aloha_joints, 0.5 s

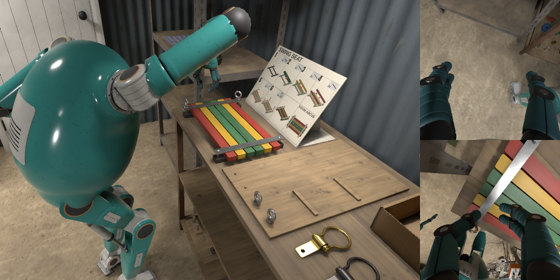R joints 141 51 -105 100 -63 71 -40, 484 -54 948, 1 2 -100, 33 -95 -1, 31, tips 0 -25 145, 12 24 147, -12 24 147. L joints -36 18 8 126 -149 37 -101, 163 372 583, 51 0 -86, 0 -100 0, 126, tips 0 75 145, 12 -74 147, -12 -74 147. Torso joints 398. Base. Camera -280 -917 1441, 57 61 -55, 75 -66 3
[-0.634, 0.309, 0.141, 2.194, -2.601, 0.642, -1.755, 1.00, 0.000, 0.075, 0.145, 0.012, -0.074, 0.147, -0.012, -0.074, 0.147, 2.454, 0.885, -1.837, 1.748, -1.095, 1.235, -0.698, 0.25, 0.000, -0.025, 0.145, 0.012, 0.024, 0.147, -0.012, 0.024, 0.147, 0.398, 0.000, 0.000, 0.000]

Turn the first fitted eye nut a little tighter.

[-0.633, 0.309, 0.141, 2.194, -2.602, 0.642, -1.755, 1.00, 0.000, 0.075, 0.145, 0.012, -0.074, 0.147, -0.012, -0.074, 0.147, 2.434, 0.881, -1.720, 1.960, -1.157, 1.235, -1.176, 0.25, 0.000, -0.025, 0.145, 0.012, 0.024, 0.147, -0.012, 0.024, 0.147, 0.399, 0.000, 0.000, 0.000]
